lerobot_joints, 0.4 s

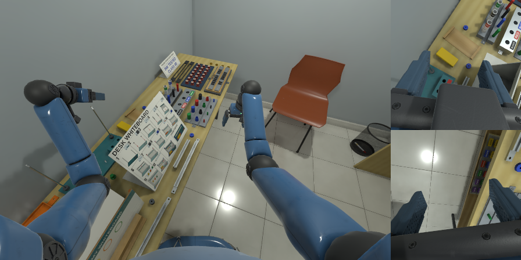R joints 1 40 72 8 -110 1, 659 -197 186, 4 12 -99, -2 99 12, 94. L joints 28 34 108 22 -98 -18, 647 430 375, 74 -2 -67, -2 -100 0, 75. Torso joints 662. Base. Head 0 52. Camera 106 0 831, 62 0 -78, 0 -100 0
{"right_j1.pos": 0.9, "right_j2.pos": 40.2, "right_j3.pos": 71.9, "right_j4.pos": 7.6, "right_j5.pos": -109.9, "right_j6.pos": 1.0, "right_grip.pos": 100, "left_j1.pos": 28.5, "left_j2.pos": 34.2, "left_j3.pos": 108.3, "left_j4.pos": 21.8, "left_j5.pos": -98.3, "left_j6.pos": -17.9, "left_grip.pos": 79, "t1.pos": 661.9, "forward.pos": 0.0, "left.pos": 0.0, "turn_left.pos": 0.0, "pan.pos": -0.1, "tilt.pos": 51.6}

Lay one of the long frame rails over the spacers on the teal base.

{"right_j1.pos": 0.9, "right_j2.pos": 40.2, "right_j3.pos": 71.8, "right_j4.pos": 7.6, "right_j5.pos": -109.8, "right_j6.pos": 0.9, "right_grip.pos": 100, "left_j1.pos": 20.0, "left_j2.pos": 36.2, "left_j3.pos": 110.5, "left_j4.pos": 22.2, "left_j5.pos": -109.0, "left_j6.pos": -13.2, "left_grip.pos": 79, "t1.pos": 661.9, "forward.pos": 0.0, "left.pos": -0.1, "turn_left.pos": 0.0, "pan.pos": 0.0, "tilt.pos": 51.7}
